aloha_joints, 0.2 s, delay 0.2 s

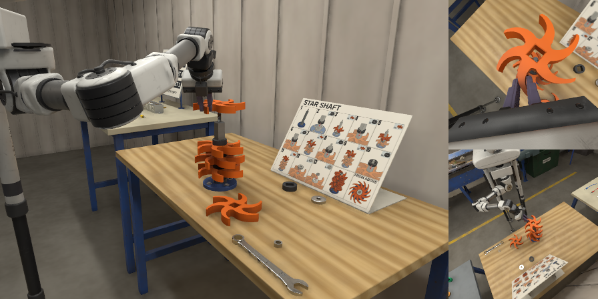R joints 62 90 -72 119 -75 73 -11, 695 88 277, 19 50 -84, 94 -35 1, 15. Torso joints 632. Base. Camera 467 -912 446, 26 92 -29, 96 -28 0
[1.076, 1.578, -1.265, 2.073, -1.310, 1.274, -0.200, 0.14, 0.632, 0.000, 0.000, 0.000]

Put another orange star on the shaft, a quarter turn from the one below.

[1.093, 1.538, -1.324, 2.098, -1.365, 1.238, -0.211, 0.00, 0.632, 0.000, 0.000, 0.000]
